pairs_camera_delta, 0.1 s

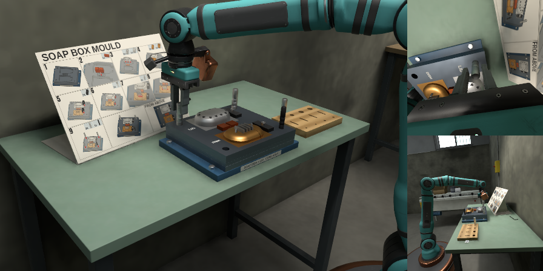R -67 -77 1100, -3 91 42, -65 -34 68, 29. Camera 1332, 3 -91 -42

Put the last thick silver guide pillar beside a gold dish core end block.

position x=+2 y=-21 z=-9
